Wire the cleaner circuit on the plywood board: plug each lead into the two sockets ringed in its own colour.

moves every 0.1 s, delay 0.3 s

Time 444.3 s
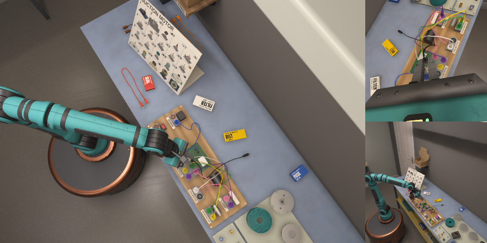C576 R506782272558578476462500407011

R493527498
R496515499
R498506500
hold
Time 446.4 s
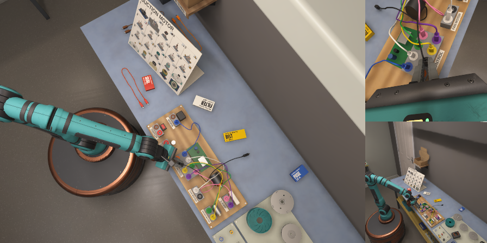C576 R496810270559577476462500408011

R499498499500500500500
R499497499
hold
hold
R499497499500500499513
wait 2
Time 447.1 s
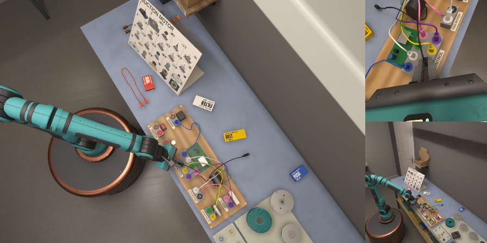C576 R496810270559577476462500408011

hold
R499498501
R495493502
R491485504500501501500
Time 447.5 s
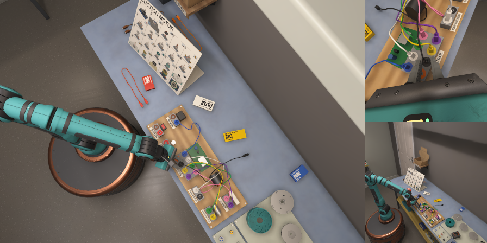C576 R496810270559577476462500408024

R485471507500503502500
R484460510502507504500
R490456511504513507500
R502457510506520510500
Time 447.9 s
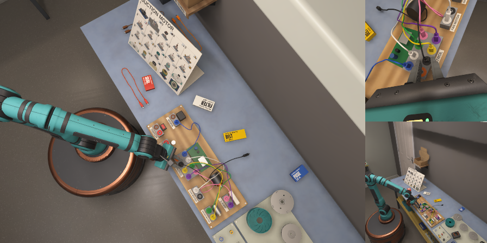C576 R495807271559577475461500408024

R519465509510528514500
R533472507513535516500
R545481507517539517500
R552487507519541516500
